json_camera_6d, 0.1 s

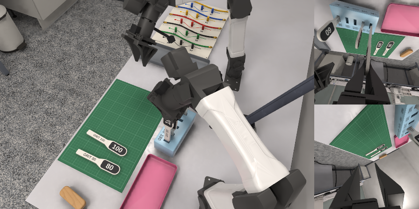R -58 -161 887, -40 87 29, 65 49 -57, 44. L 30 36 701, -44 23 87, -52 72 -46, 7. Camera 836, 0 -55 -84
{"right": {"position": [-0.058, -0.161, 0.887], "rotation": [0.643, 0.038, 0.765, 0.653, 0.494, -0.574], "gripper": 0.044}, "left": {"position": [0.030, 0.036, 0.701], "rotation": [0.731, 0.653, 0.196, -0.520, 0.721, -0.459], "gripper": 0.007}}

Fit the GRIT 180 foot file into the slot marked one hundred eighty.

{"right": {"position": [-0.058, -0.161, 0.887], "rotation": [0.643, 0.038, 0.765, 0.653, 0.494, -0.574], "gripper": 0.044}, "left": {"position": [0.031, 0.037, 0.704], "rotation": [0.732, 0.653, 0.193, -0.520, 0.719, -0.460], "gripper": 0.000}}
